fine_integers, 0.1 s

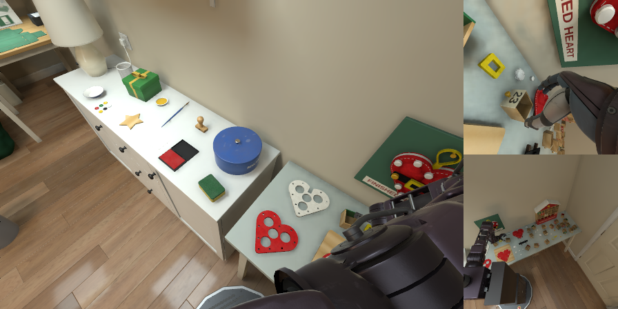R 45 -574 858, -57 -4 -82, 7 -100 0, 60, tips 13 3 105, 20 75 105, 5 76 105, -8 34 56, -18 33 51. Base. Head -26 52. Camera 117 -37 1522, 56 -27 -78, -44 -90 0
4495,-57416,85818,29764,1023,-9356,6002,1257,290,10494,1985,7537,10549,519,7567,10537,-829,3390,5603,-1794,3305,5061,0,0,0,-4514,9016

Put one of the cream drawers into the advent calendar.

4529,-57368,85341,29766,1033,-9354,6015,1268,266,10492,1980,7508,10546,517,7584,10538,-829,3390,5608,-1765,3332,4983,-1,2,-1,-4488,9007
